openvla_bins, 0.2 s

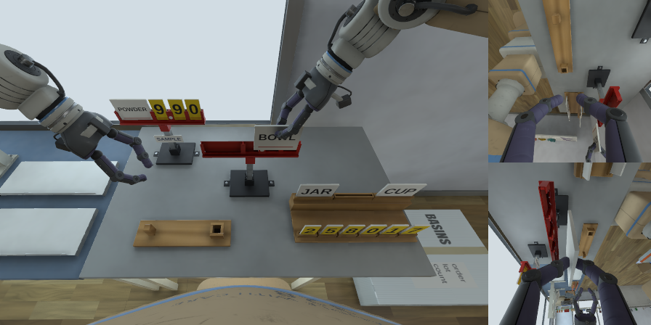R 81 -76 474, -49 58 65, 2 75 -66, 0, tips 0 -6 145, 0 9 146. L -219 15 443, 50 58 64, 2 -75 66, 20, tips 0 19 146, 0 -18 146. Base. Head 0 53. Camera 647, 0 -60 -80

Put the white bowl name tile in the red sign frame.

92 120 129 128 128 128 0 128 128 128 128 128 128 128 128 128 128 128 128 41 128 128 128 128 128 128 128 128 128 128 128
